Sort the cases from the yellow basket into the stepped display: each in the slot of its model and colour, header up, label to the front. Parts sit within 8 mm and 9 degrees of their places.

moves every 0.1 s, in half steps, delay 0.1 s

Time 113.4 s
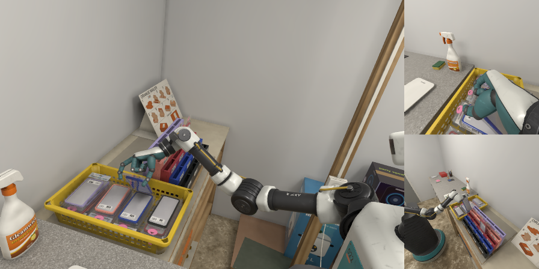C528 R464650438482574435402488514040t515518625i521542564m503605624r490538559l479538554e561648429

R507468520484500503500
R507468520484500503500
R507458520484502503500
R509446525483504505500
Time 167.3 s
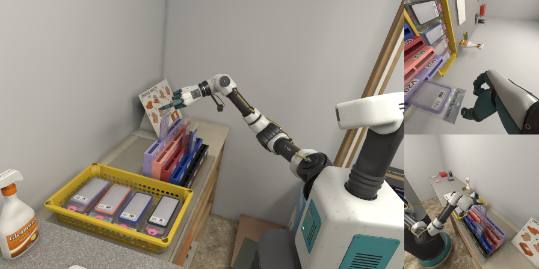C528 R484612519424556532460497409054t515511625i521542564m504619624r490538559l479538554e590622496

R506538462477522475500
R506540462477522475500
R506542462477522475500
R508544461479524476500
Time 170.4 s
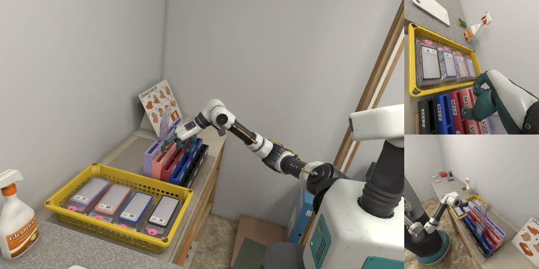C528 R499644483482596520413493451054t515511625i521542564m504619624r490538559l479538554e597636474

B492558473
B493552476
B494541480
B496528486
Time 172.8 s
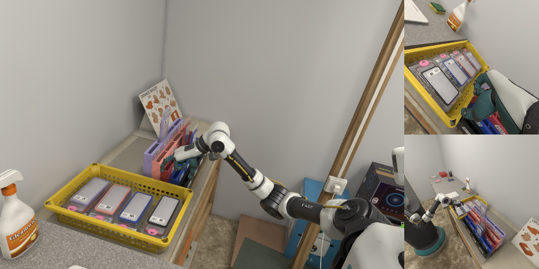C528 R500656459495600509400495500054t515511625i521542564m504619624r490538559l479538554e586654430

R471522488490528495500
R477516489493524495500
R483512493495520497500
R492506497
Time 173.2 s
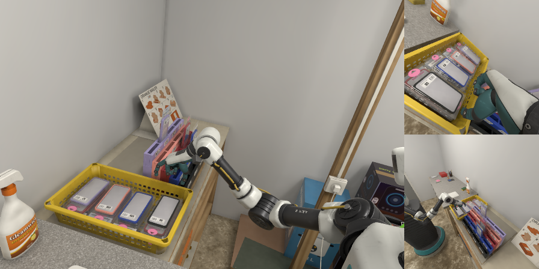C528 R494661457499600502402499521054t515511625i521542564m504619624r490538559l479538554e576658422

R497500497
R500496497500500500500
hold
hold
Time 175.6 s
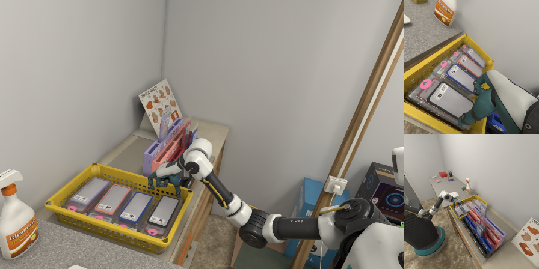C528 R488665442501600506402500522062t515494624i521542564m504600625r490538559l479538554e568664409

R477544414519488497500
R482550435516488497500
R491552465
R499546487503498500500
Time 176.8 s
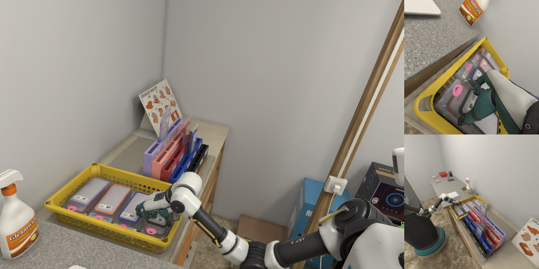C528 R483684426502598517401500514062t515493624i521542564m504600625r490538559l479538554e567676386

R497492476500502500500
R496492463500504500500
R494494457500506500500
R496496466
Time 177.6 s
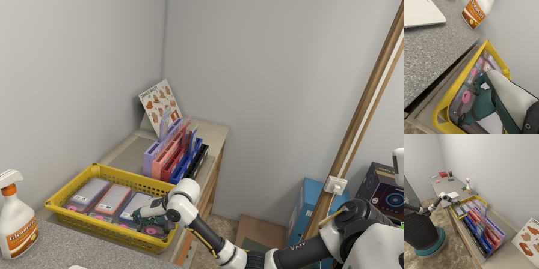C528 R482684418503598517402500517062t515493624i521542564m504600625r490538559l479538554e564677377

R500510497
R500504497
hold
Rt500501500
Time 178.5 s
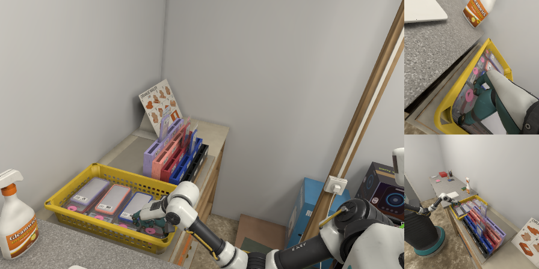C528 R482687418503598517402500517061t515495624i521542564m504599625r490538559l479538554e565677377

Rt495527499m500496500
Rt495527498m500495501
Rt498526496m500492501
Rt502525496m500490501
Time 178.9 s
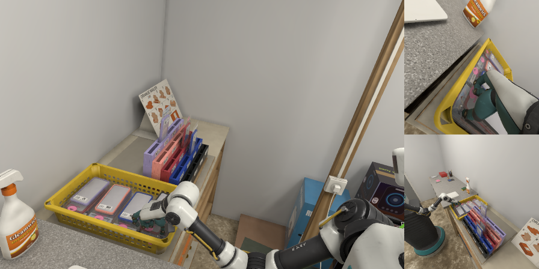C528 R482687418503598517402500517046t511511625i521542564m504602624r490538559l479538554e565677377

Rt506524496m500489501
Rt509524495
hold
hold
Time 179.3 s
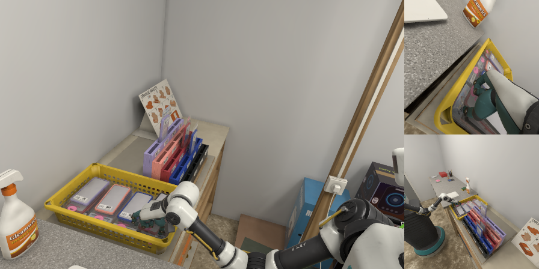C528 R482687418503598517402500517042t515517624i521542564m503606623r490538559l479538554e565677377

hold
hold
hold
R501496499499500499500
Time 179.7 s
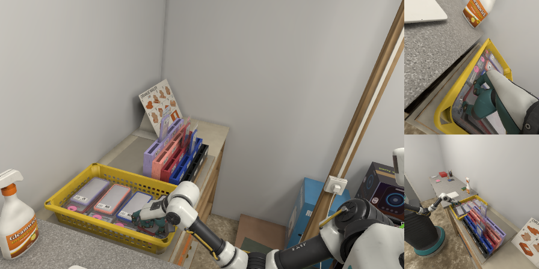C528 R482687418503598517402500517035t519524622i521542564m502606624r490538559l479538554e565677377

R503492497496500501500
R504484502491502502500
R507476502487502504500
R510466505481500506500
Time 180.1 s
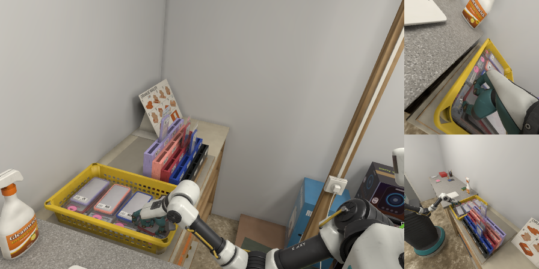C528 R482686418503599514402500518034t520525622i521542564m502606624r490538559l479538554e566677378

R511462506477498507500
R514458509473496508500
R516456512470494511500
R517454517467494514500
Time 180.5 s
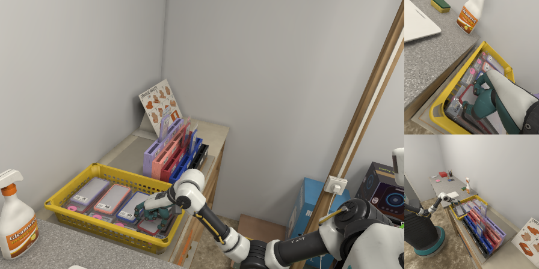C528 R483679419498600499401498517034t520525622i521542564m502606624r490538559l479538554e568676389

R519450518465496515500
R519448521462496515500
R519446524462496515500
R518444529462496515500
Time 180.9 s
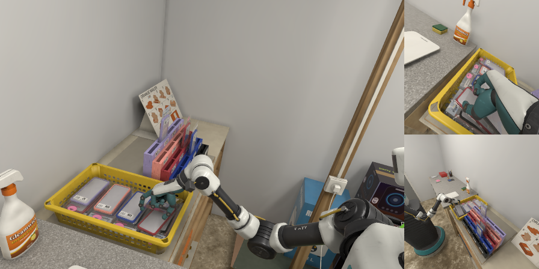C528 R487670422489596475401492515034t520525622i521542564m502606624r490538559l479538554e577671408

R515442532461498513500
R515442535461500513500
R514444533464500514500
R511450530468500510500
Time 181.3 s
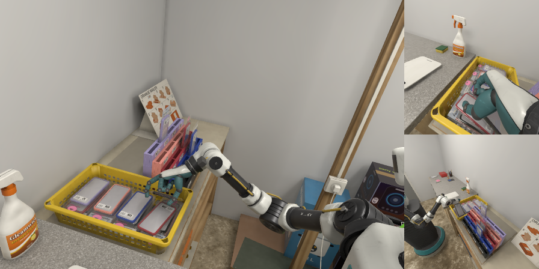C528 R489659428481585451402487516034t520525622i521542564m502606624r490538559l479538554e589660426

R510456526473500508500
R507464520478500506500
R507468520483500505500
R508468517484500506500
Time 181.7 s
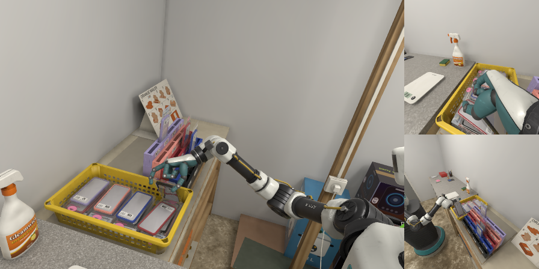C528 R491650434476573436403484518034t520525622i521542564m502606624r490538559l479538554e595652433

R508466517484500506500
R507458520484502506500
R507448526483504505500
R509434535483508505500
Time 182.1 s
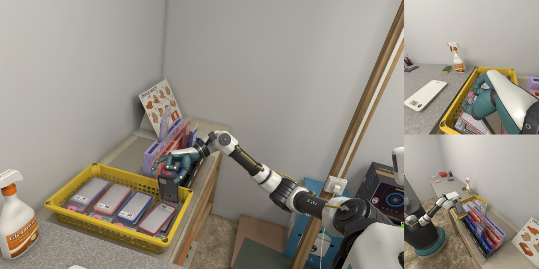C528 R492643438473564428404483521031t520527622i521542564m503604624r490538559l479538554e597647437

R509426540484514506500t493484504i499500500
R510420550485522508500t490479503m501492500
R508424554488528505500t488476502m501492500r499500500
R507432558491534502500t491481499i499499501m500493500
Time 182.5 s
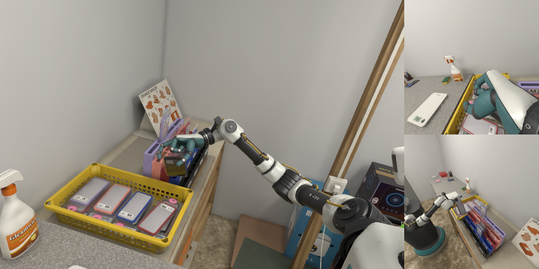C528 R493629446464554424407482532034t514520624i520542563m503596625r490538559l479538554e599640440

R505442560494538503500t497488500i500499501
R505454560497540503500t505501502i501499501
R507464558500540503500
R507472558500540503500
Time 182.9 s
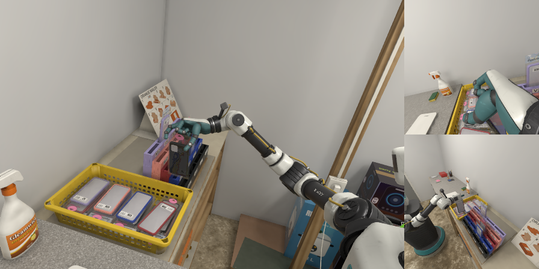C528 R494618460444550433418482555049t508502624i520541564m503591625r490538559l479538554e605634443

R508478560500540503500t502504501i500501500
R509484559500540503500t501502500i500502499m500497500
R512486559500542503500t501501500
R517490558501542504500t500501500i499502499
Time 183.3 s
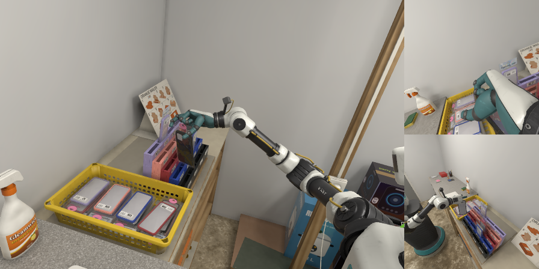C528 R495614473427548451437481575046t513506625i521542564m503592625r490538559l479538554e611631444

R519492558501540504500m501496500
R522494558501540504500t499501500i499500501
R525496558503540506500
R528498558502540509500
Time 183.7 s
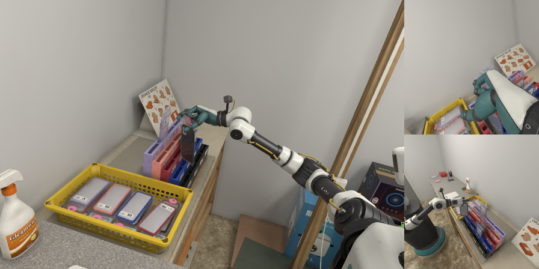C528 R498612487415546474461479590047t513505625i520544563m503592625r490537559l479538554e615629445

R529498557502540509500
R532500557502540511500
R532504557504538513500
R533506561505536517500
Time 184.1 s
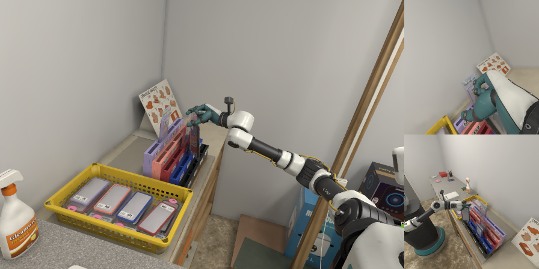C528 R503613500409541500489477597047t512505625i520543563m504591625r490537559l479538554e618630444

R532508563506534519500
R526510560506530519500
R521508551508526517500
R514506536506518513500
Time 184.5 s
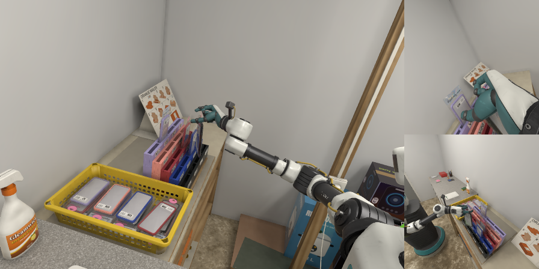C528 R510614514407530523515473595047t512505625i520543563m504591625r490537559l479538554e616637442

R509502522505512509500
R505498509
hold
R501496499
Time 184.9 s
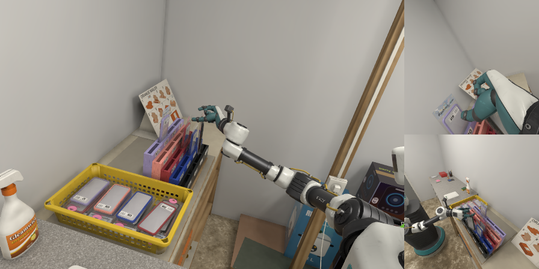C528 R512616520408523532525472592047t512505625i520543564m504591625r490538559l479538554e611642440

hold
hold
hold
hold
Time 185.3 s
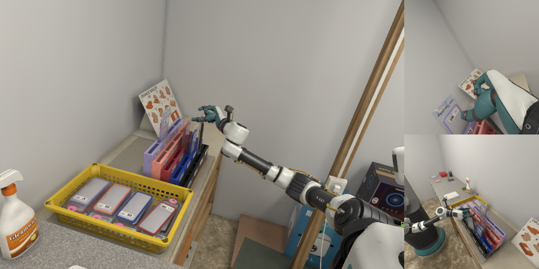C528 R512616521408523532525472592047t512505625i520543564m504591625r490537559l479538554e611643440

hold
R503494495
hold
hold
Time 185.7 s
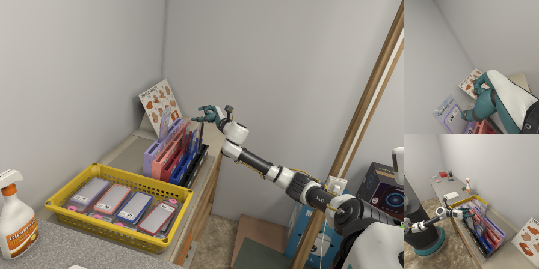C528 R512616520408523532525472592047t512505625i520543564m504591625r490538559l479538554e611642440

hold
Rt501501500i501499500m500493500
Rm500491500
Rt501502500
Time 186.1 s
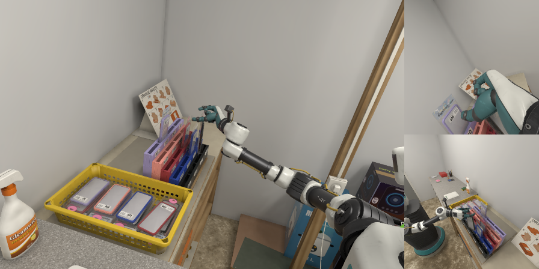C528 R512616520408523532525472592047t513505625i520543564m504591625r490538559l479538554e611642440

hold
Rt499504501m501495500
Rt498504500
Rt497504500
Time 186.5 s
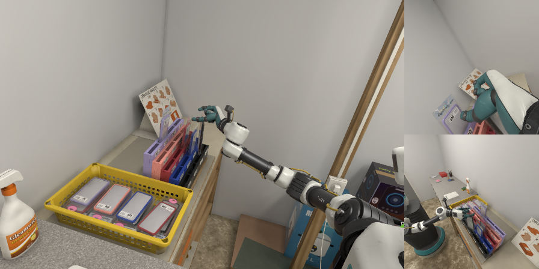C528 R512616520408523532525472592046t513504625i521542564m503588626r490538559l479538554e611642440

hold
hold
hold
B500495500
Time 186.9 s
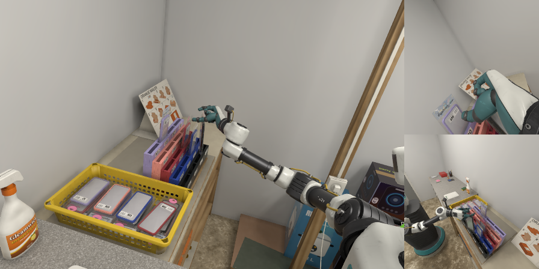C528 R512616520408523532525472592045t511505625i521542563m504588626r490538559l479538554e611642440

B500486500
B500476500
B500468500
B500461500
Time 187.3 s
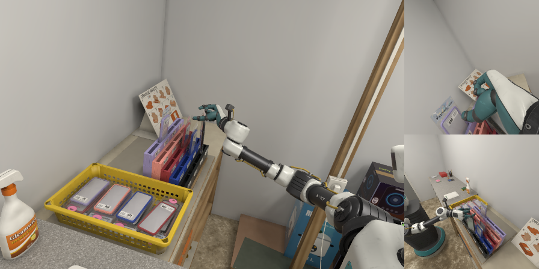C528 R513615524408523532525471592045t511505624i521542563m504588626r490537559l479538554e613642445

B500456500
B500454501
B499456501
R500494494500500500500 B499460500
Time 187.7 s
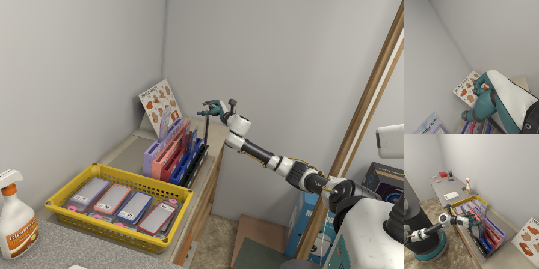C528 R517616542408523532525472592045t511505624i521542563m504588626r490537559l479538554e617642462

B500465500
R502492493 B500473500
B500482500
B500492500
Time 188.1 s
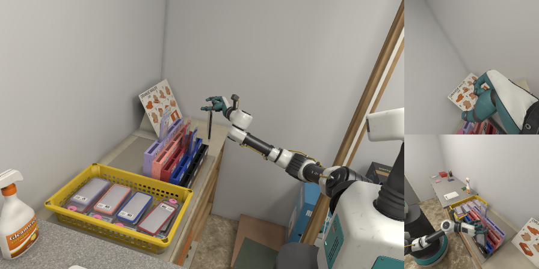C528 R521616557408523532525472593045t511505624i521542563m504588626r490537559l479538554e621642476

hold
hold
R497506497500502503500 B500500500
R493522504500502506500
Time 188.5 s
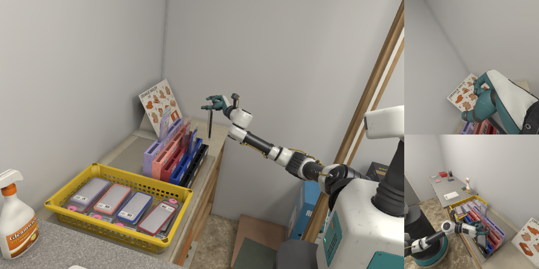C528 R521615557408523532525472592045t511505624i521542563m504588626r490537559l479538554e621642478

R486544505498504507500
R482556500498504510500
R479564495498504510500
R483560493500504508500
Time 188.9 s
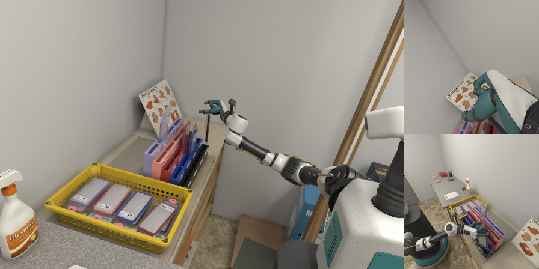C528 R519623559408519534529474592045t511505624i521542563m504588626r490537559l479538554e616649475

R490542495
R500526497
R503510497
hold
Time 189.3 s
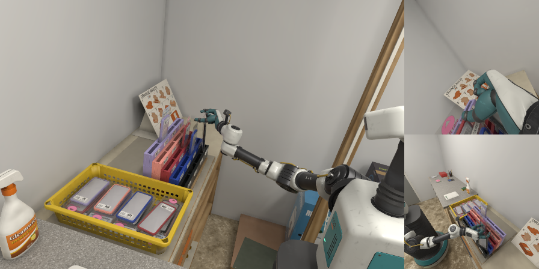C528 R516633558408515536531475592045t511506624i521542563m504588626r490538559l479538554e613654471

hold
hold
R499500501t502502500
R496500504t503502501
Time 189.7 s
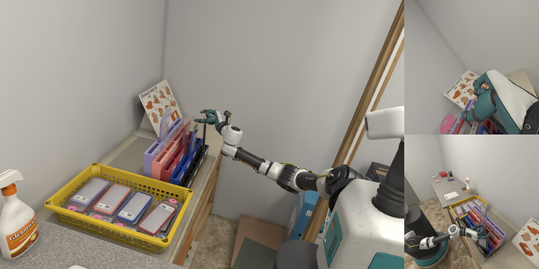C528 R516634558408516536531475592044t512506625i521542563m505588626r490538559l479538554e613654471

R493502504i500499501
R494502503
R497506500500502500500t498502500
R500508497t495502500i500499500
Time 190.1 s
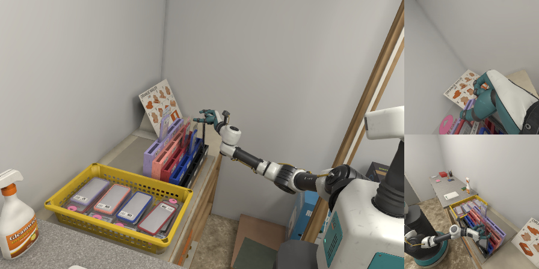C528 R515635560408516536531475592045t515505625i521541564m505588626r490537559l479538554e611655471

R502512496
R501494499t496501500i500501499
Rt494501500
Rt492501500i500503500
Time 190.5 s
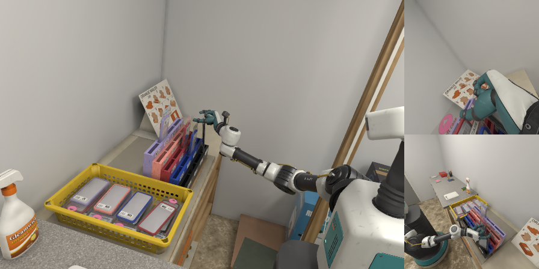C528 R515635559408516536532475592045t514505625i521542563m504589626r490537559l479538554e610655470

Rt494503500i500501500
Rt493503500m500494500
Ri500499500
R503500497
R503504497
